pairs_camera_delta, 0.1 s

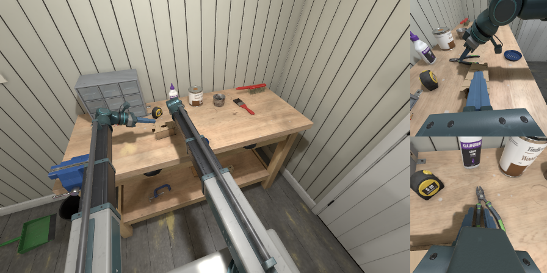R -173 -138 1093, -6 10 99, 100 -6 6, 23. L -290 -85 932, 77 3 63, 50 60 -63, 0. Camera 1578, 0 -73 -68

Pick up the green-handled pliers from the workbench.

R: position x=+1 y=+5 z=+5 | L: position x=+1 y=+5 z=+5
